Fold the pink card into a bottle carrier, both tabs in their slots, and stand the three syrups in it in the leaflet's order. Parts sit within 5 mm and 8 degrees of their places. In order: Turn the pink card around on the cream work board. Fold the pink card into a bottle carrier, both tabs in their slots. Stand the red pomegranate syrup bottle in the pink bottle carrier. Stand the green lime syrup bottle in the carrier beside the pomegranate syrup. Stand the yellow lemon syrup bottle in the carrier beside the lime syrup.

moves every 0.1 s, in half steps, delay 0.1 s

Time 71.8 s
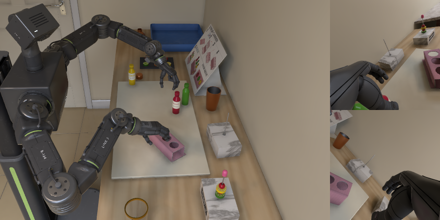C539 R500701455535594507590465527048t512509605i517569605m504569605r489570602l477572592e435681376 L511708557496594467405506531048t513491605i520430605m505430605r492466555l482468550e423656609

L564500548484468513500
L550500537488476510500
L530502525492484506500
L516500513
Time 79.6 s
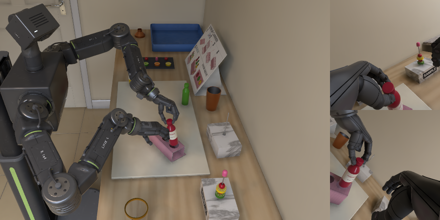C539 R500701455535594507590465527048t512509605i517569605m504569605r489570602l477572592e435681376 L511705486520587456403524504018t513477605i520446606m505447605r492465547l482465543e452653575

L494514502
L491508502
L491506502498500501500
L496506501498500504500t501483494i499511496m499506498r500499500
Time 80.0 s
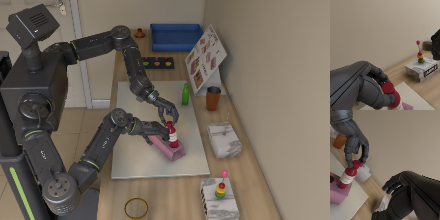C539 R500701455535594507590465527048t512509605i517569605m504569605r489570602l477572592e435681376 L511708487521587456403525504018t513477605i520446606m505447605r492465547l482465543e452656575

L507510502500500510500
L518518501501500517500
L528528500502500524500
L533536499501500527500e513490462
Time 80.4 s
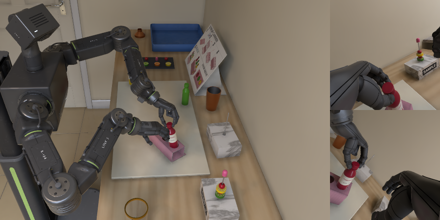C539 R500701455535594507590465527048t512509605i517569605m504569605r489570602l477572592e435681376 L512710487517588456402521504017t512477604i521447605m505447605r492464547l482465543e452656574

L528542500500500526500e514498460
L523546500501500520500e514510466
L514542502500500513500e511516476
L507536502e507518487
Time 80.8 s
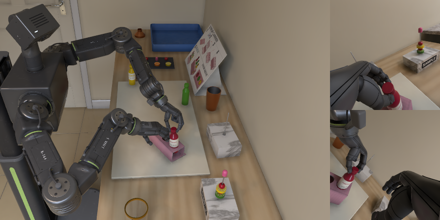C539 R500701454535594507590465527048t512509605i517569605m504569605r489570602l477572592e435681376 L517717486504590456400507504017t512477604i521447605m505447605r492464547l482465543e454655569

L503524503500498503500t504483495
Lt503487496i498508497m500505498
L497506500t501496499i499503499m500502499
L496504501500500500500t499500500i500499500m500499500
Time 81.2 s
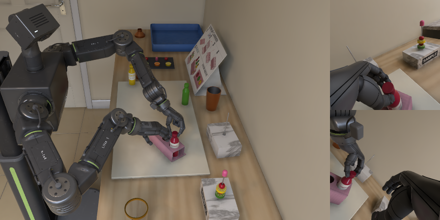C539 R500701455535594507590465527048t512509605i517569605m504569605r489570602l477572592e435681376 L518722486501590456400503504017t513477604i521446605m505447605r492464547l482465543e455658567

L497502503t499501500i500499500m500498500
L497498503t499502500i500498500m500497500
L498488501t500503500i500498500m500497500
L497478503t500506500i500493500m500494500r500501501l500501501
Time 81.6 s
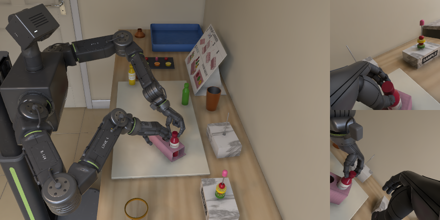C539 R500701455535594507590465527048t512509605i517569605m504569605r489570602l477572592e435681376 L518722486501590456400503504021t512479604i521444605m505445605r492464547l482465543e455658567

L497462505t500509500i500489500m500490500l500500502
L500448513t500501500i499497500m501497500r500502505l500501503
L502444532t500504500i499496500m501494500r500501504l501502505
L507446556t501506500i499495500m500493500e481464533
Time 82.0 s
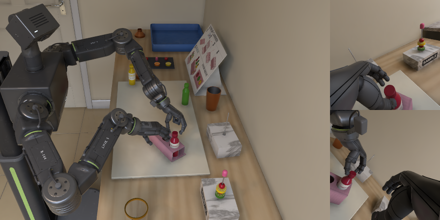C539 R500701455535594507590465527048t512509605i517569605m504569605r489570602l477572592e435681376 L518717487501590456400503504036t512485604i521436605m505437605r492465549l481465544e455655568

L512460588m500493500r500500502l500500502e471470554
L517474614498498501500r500500502l500500501
L521486632l500500502
L523492641r500500502l500500501
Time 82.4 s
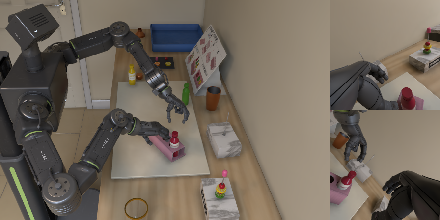C539 R500701455535594507590465527048t512509605i517569605m504569605r489570602l477572592e435681376 L520711498502590456400503503047t513491604i520431605m505431605r492466553l482466548e451650576

L524496645498498501500l500500501
L524496645r500500502e460520568
L522496646500498503500e460526563
L522496646e463530556
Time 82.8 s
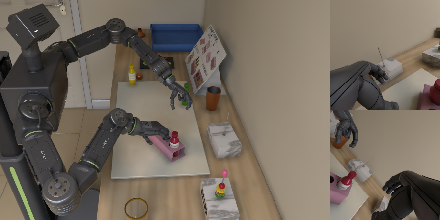C539 R500701455535594507590465527048t512509605i517569605m504569605r489570602l477572592e435681376 L524710520501589455400503502048t513491604i520431605m505431605r492466555l482467550e444652588

L522496646e466540550
L524496645498500501500e470542542
L523498643e474542534
L523498643
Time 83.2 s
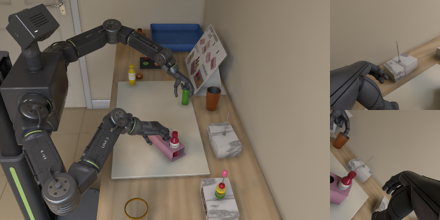C539 R500701455535594507590465527048t512509605i517569605m504569605r489570602l477572592e435681376 L528709543500589455400501502048t513491604i520431605m505431605r492466556l482467550e438658597

L523496643500498500500
L523496643500498500500
L521496637498498501500
L518498624
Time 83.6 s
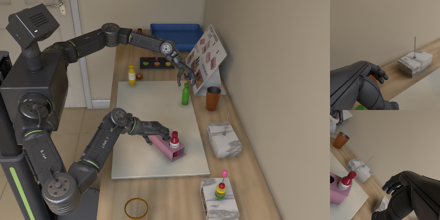C539 R500701455535594507590465527048t512509605i517569605m504569605r489570602l477572592e435681376 L532709566500589454400501501048t513491604i520431605m505431605r492466556l482467550e435664600

L513498600
L509498569
L504498540
hold
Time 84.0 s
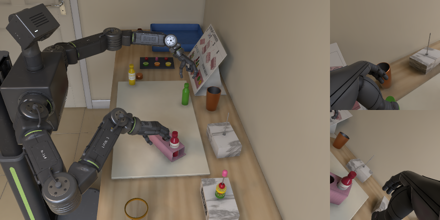C539 R500701455535594507590465527048t512509605i517569605m504569605r489570602l477572592e435681376 L535709584500588453400500501048t513491604i520431605m505431605r492466556l482467550e438668598

hold
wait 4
L497498497
hold
L497498497
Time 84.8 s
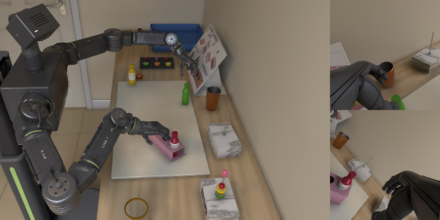C539 R500701455535594507590465527048t512509605i517569605m504569605r489570602l477572592e435681376 L536708586500589454400500501048t513491604i520431605m505431605r492466556l482467550e439668597

hold
hold
L496508495t500494500i500505500m500505500
L497522493
L494538489i500505500e504510499
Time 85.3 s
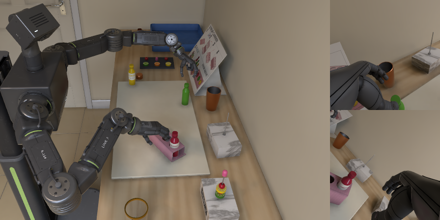C539 R500701455535594507590465527048t512509605i517569605m504569605r489570602l477572592e435681376 L536709585500589454400500501044t513489604i520433606m505433605r492466556l482467550e439668597

L494550487t500498500i500501500m500501500e503518497
L496554488t500492499i500504499m500503499r500500499
L497552493t500496500i500504500m500504500r499500500
L496542495t500496500i500505500m500504500r499500500
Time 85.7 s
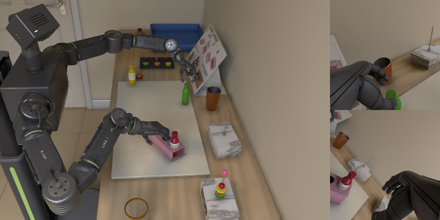C539 R500701455535594507590465527048t512509605i517569605m504569605r489570602l477572592e435681376 L536717584500589454400500501033t513483604i520437605m505436605r492466555l482467550e438671597

L496530498t500498501i500504501m500504501r500500501
L496518498t500502500i500505500m500504500
L497508500i500506500m500504500
Li500507500m500505500
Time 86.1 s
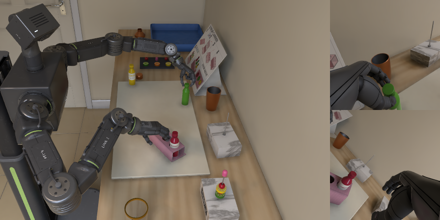C539 R500701455535594507590465527048t512509605i517569605m504569605r489570602l477572592e435681376 L535722583500589454400500501027t513482604i520443606m505441605r492466556l482467550e439674597

Li500506500m500505500
Li500506499m500505500
Li500507499m500505500
Li500501499m500505500
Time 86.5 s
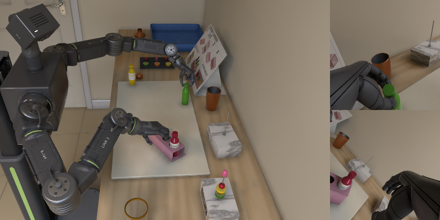C539 R500701455535594507590465527048t512509605i517569605m504569605r489570602l477572592e435681376 L536722583500589454400500501023t513484604i520450605m505447605r492466556l482467550e439674597

Lm500505500
Lt500499500i500499500m500505500
Lt500497500m500501500
L497490500t500490499i499503499m500503498r500500499
L496480498t500487498i499505498m500503497r500500497l501500498
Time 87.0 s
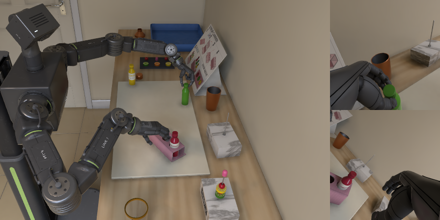C539 R500701455535594507590465527048t512509605i517569605m504569605r489570602l477572592e435681376 L536722583500589454400500501021t513485604i520450605m505452606r492466556l482467550e439674597

L496462495t500490499i499504499
L494442492t501489498i499505499m500505498
L494422487t501488497i499506498m499507497r500500498l500500498
L492414481t501486497i499507498r500500498
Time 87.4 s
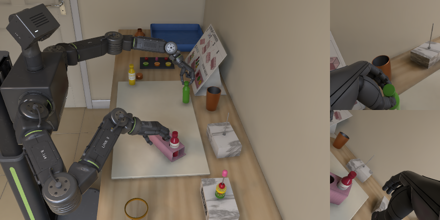C539 R500701455535594507590465527048t512509605i517569605m504569605r489570602l477572592e435681376 L536718583500589454400500500019t512482604i520450605m505451605r492466553l482467548e438672598

L492420481t502485496i499508497m499508496r500500498l500500498
L492436483t502483496m500509496r500500498l500499498e494464502
L492460491m500508496r500500498
L495478494i498508497r500500498l500499498
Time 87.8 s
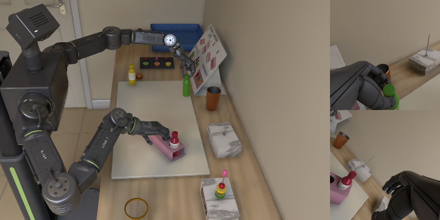C539 R500701455535594507590465527048t512509605i517569605m504569605r489570602l477572592e435681376 L535706580500589454400500500018t513482604i520451605m505452605r492466551l482466546e437666599

Lr500500498
hold
hold
Lr500499499l500499499
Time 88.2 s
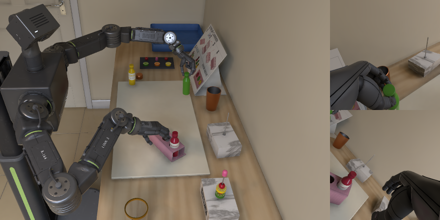C539 R500701455535594507590465527048t512509605i517569605m504569605r489570602l477572592e435681376 L535703580500589454400500501018t513482604i520451605m505452605r492466549l482465544e436664599

L496498498
L492498486
L486496470
L476496442499500496500r499499499
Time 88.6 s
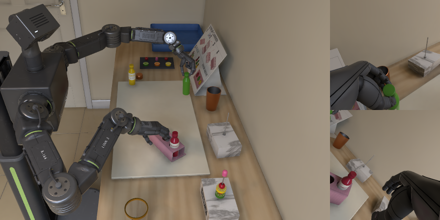C539 R500701455535594507590465527048t512509605i517569605m504569605r489570602l477572592e435681376 L534703579500589454400500500018t513482604i520451605m505452605r492465548l482464543e436664599

L466494417498500494500
L456494391498500491500
L449494376498500491500e478468515
L446494366497500493500e487462506
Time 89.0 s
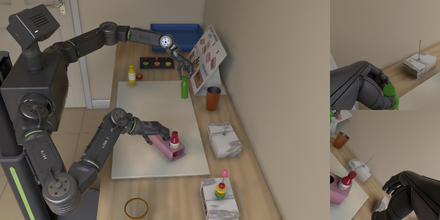C539 R500701455535594507590465527048t512509605i517569605m504569605r489570602l477572592e435681376 L531703568502589454400503500018t513482604i520451605m505452605r491465547l482464543e432662603

L445494365497500493500e495456497
L445494362495502491500
L445494362495502491500
L445492362495500491500
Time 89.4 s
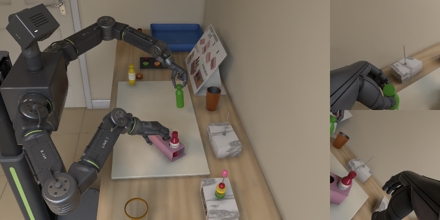C539 R500701455535594507590465527048t512509605i517569605m504569605r489570602l477572592e435681376 L523703547507588453400507500018t513482604i520451605m505452605r491465547l482464543e430655603

L445492362497500493500
L444494363497500493500
L445494365495500491500
L449496369495500491500e546512455
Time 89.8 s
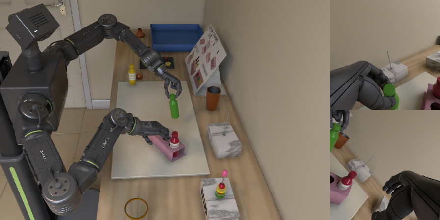C539 R500701455535594507590465527048t512509605i517569605m504569605r489570602l477572592e435681376 L515702526511587452401512500018t513482604i520451605m505452605r491465547l482464543e434652599

L452498377495500491500e546512452
L459500395497500493500t501482495m500507497r500499500
L465504412
L474504436
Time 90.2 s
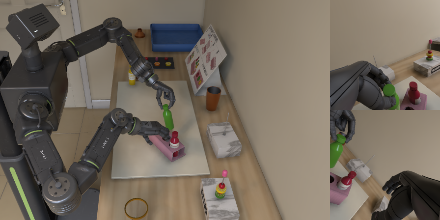C539 R500701455535594507590465527048t512509605i517569605m504569605r489570602l477572592e435681376 L508702506514586451401516499018t513482604i520451605m505452605r491464547l482464543e441654592

L483506460
L488502479499500498500
hold
hold
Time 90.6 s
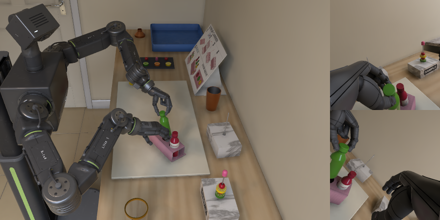C539 R500701455535594507590465527048t512509605i517569605m504569605r489570602l477572592e435681376 L505703497515585450402517499018t513481604i520451605m505451605r491464547l482464543e445656588

hold
L498498501
hold
hold
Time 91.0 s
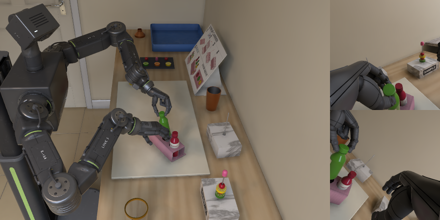C539 R500701455535594507590465527048t512509605i517569605m504569605r489570602l477572592e435681376 L504703497516585450402518499018t513481604i520451605m505451605r491464547l482464543e445656587

hold
L498498504
hold
Lt500483496
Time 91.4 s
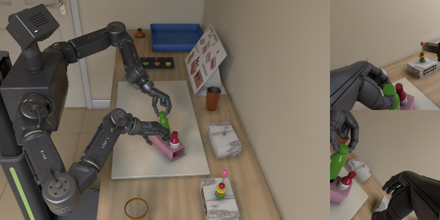C539 R500701455535594507590465527048t512509605i517569605m504569605r489570602l477572592e435681376 L504703497516585450402518499018t513481604i520451605m505451605r491464547l482464543e445656587

hold
hold
L497510503497500497500
L497520503496502495500
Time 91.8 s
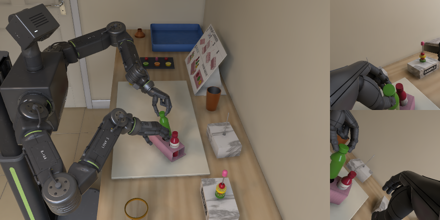C539 R500701455535594507590465527048t512509605i517569605m504569605r489570602l477572592e435681376 L504703497516585450402518499018t512481604i520451605m505451605r491464547l482464543e445656588

L497524503
L497520503
L493514501
L490508500
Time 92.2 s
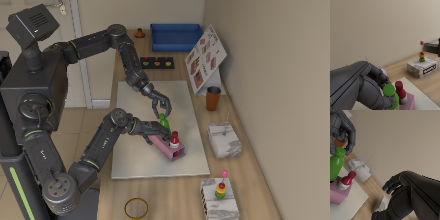C539 R500701455535594507590465527048t512509605i517569605m504569605r489570602l477572592e435681376 L504707497517584448402519500018t512481604i520451605m505451605r491464547l482464543e445659588

L490506500
L496506501501498504500
L508512501500498510500e507488487
L520518502499500518500
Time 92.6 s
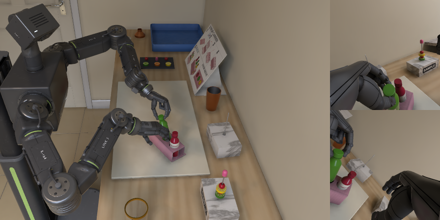C539 R500701455535594507590465527048t512509605i517569605m504569605r489570602l477572592e435681376 L504708497516584449402518499018t512481604i520451605m505451605r491464547l482464543e445661589

L530528502499500524500
L532536502500500528500
L528544500500500526500
L523548500501500520500
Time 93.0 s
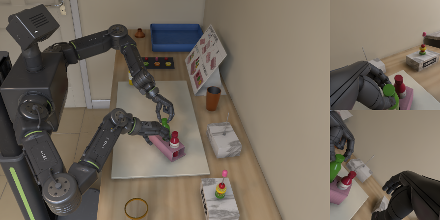C539 R500701455535594507590465527048t512509605i517569605m504569605r489570602l477572592e435681376 L508713497505585448400505499018t512481604i520451605m505451605r491464547l482464543e447658585

L514544502500500513500
L507536502
L501524502
L500514503t502487497i499506498m500506498
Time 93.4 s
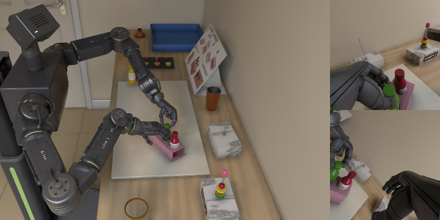C539 R500701455535594507590465527048t512509605i517569605m504569605r489570602l477572592e435681376 L510720497498586448400498500018t512481604i520451605m505451605r491464547l482464543e449660582

Lt501496499i500502499m500502499
L497504503t500501500i500499500m500499500
L497500503t499501500i500499500m500499500
L497498500t499502500i500498500m500498500
L497488500t500502500i500498500m500497500
